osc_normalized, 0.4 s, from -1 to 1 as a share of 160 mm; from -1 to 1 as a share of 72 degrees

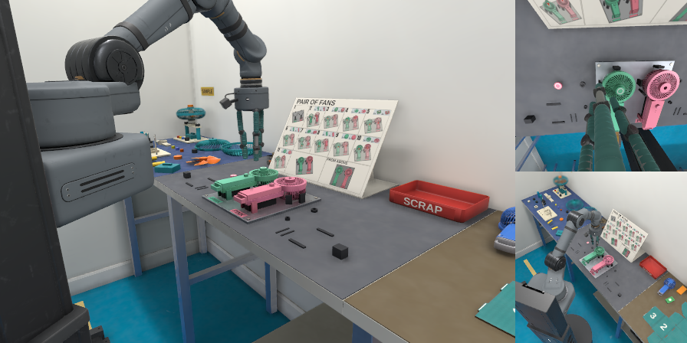R 632 -35 102, 0 0 -100, 19 -98 0, 36. Base. Camera -266 -448 319, 88 39 -26, 40 -92 -3

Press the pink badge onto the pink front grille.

[0.262, 0.465, -0.196, -0.008, -0.001, 0.000, 0.44, 0.000, 0.000, 0.000]
